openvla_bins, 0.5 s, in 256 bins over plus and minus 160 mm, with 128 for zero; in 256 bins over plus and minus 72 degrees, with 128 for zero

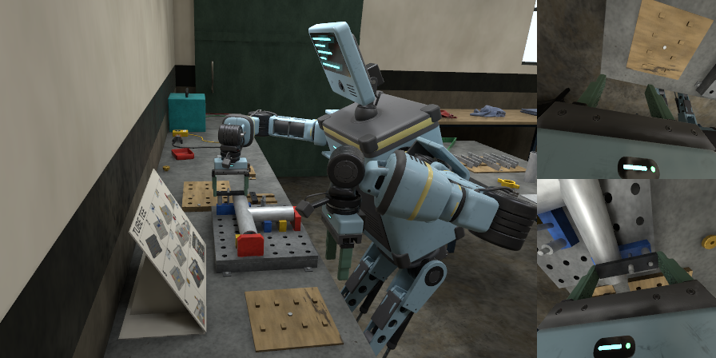R -134 47 1460, -3 94 33, -99 2 -16, 97. L 140 173 846, -3 94 33, -16 -33 93, 69. Base. Camera 649, 4 -94 -33

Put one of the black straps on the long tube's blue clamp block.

128 127 128 128 128 128 255 128 128 128 128 128 128 160 128 128 128
